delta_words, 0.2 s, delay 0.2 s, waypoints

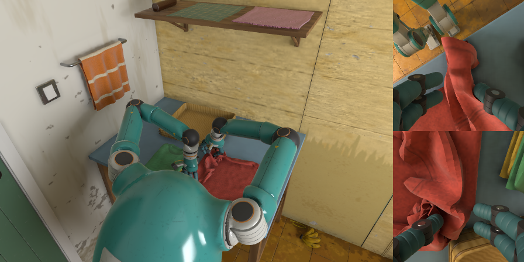R 35 881 996, -17 93 33, -89 -29 34, 34, tips 0 -26 146, 12 25 147, -12 25 147. L -68 892 801, -8 98 -16, -43 11 90, 34, tips 0 26 146, 12 -25 147, -12 -25 147. Base. Camera 1718, -2 60 80, 100 4 0

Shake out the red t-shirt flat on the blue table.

R right 9 up 53 near 6 tipaway 0 open 2t500500500i500501500m500501500 L right 4 up 52 away 3 tipaway 0 open 2t500501500i500501500m500499500 B500500500
